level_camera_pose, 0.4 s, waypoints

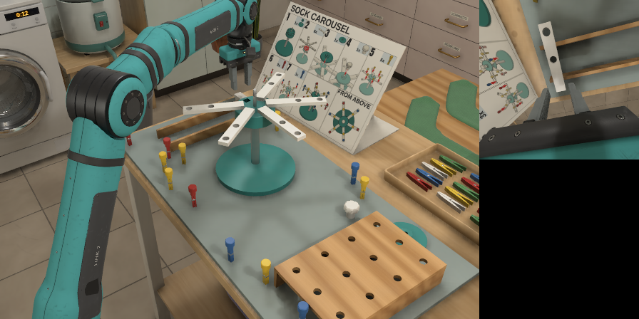R -16 714 1306, 0 100 0, -83 0 -55, 37. Camera 807, -2 61 79, 100 3 0
R496679576500600500417500445037

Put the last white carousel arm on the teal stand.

R496688576500600500417500445037
